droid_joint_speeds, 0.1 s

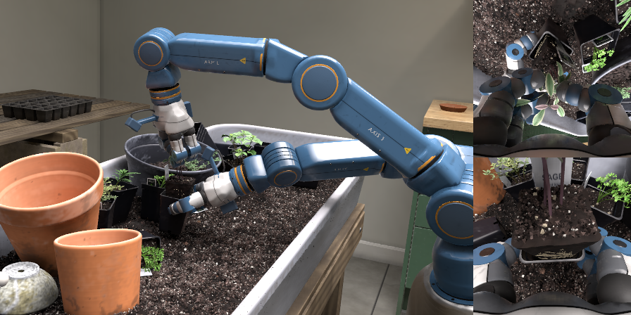R joints -57 99 49 25 86 -28 -40, 365 586 72, 42 78 -47, 82 -55 -16, 51, tips 0 -38 116, 15 35 117, -15 36 117. L joints 37 35 -28 41 16 101 133, 373 600 175, 6 -25 -97, 98 17 2, 9, tips 0 16 107, 16 -17 110, -15 -15 108. Torso joints 22. Camera -673 929 455, 89 -39 -25, -39 -92 6

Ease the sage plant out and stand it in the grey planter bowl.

[-0.01, 0.02, 0.02, -0.04, 0.02, 0.00, -0.04, 0.68, 0.000, 0.000, 0.000, 0.000, 0.000, 0.000, 0.000, 0.000, 0.000, 0.00, 0.00, 0.00, 0.01, 0.00, -0.01, 0.00, 1.00, 0.000, 0.000, 0.000, 0.000, 0.000, 0.000, 0.000, 0.000, 0.000, 0.000]
